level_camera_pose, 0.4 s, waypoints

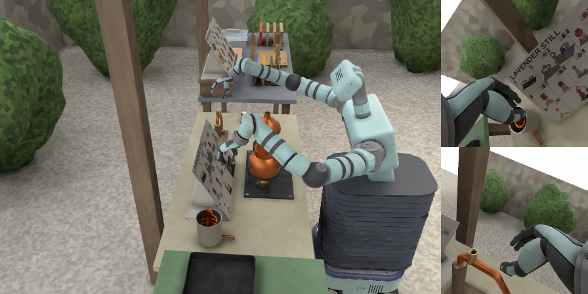R -29 922 1791, -21 90 -39, -97 -15 17, 35, tips 13 15 104, 18 64 105, 4 63 105. L 11 919 1221, 6 100 -1, 100 -6 -2, 13, tips 13 -26 104, 18 -52 105, 3 -52 105. Base. Camera 1922, -1 57 82, 100 2 0
R493730698479590461403485517035t500500500i500500500m500500500 L503730555506600499600494498013t500500500i500500500m500500500 B500500500

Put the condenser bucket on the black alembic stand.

R493731698479590461403485517036 L484754528500600500599500514013
